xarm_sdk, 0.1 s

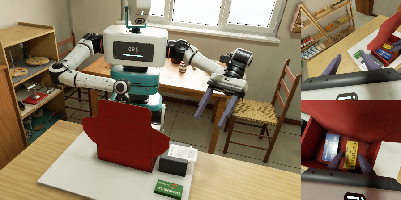R 491 8 49, 34 4 -94, 2 -100 -4, 62. L 601 335 294, 61 -41 -68, -63 -77 -10, 80. Base. Camera 1290 176 733, -87 -6 -49, -9 99 5
right.set_servo_cartesian([490.9, 7.8, 49.1, -177.6, -19.9, 0.1])
right.set_gripper_position(414)
left.set_servo_cartesian([601.3, 334.6, 294.1, -171.7, -46.6, -45.5])
left.set_gripper_position(531)
base.move(0.0, 0.0, 0.0)

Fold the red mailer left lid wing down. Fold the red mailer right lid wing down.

right.set_servo_cartesian([490.0, 8.0, 99.1, -177.2, -20.1, 1.9])
left.set_servo_cartesian([604.6, 306.2, 289.6, -170.8, -42.6, -53.2])
left.set_gripper_position(438)
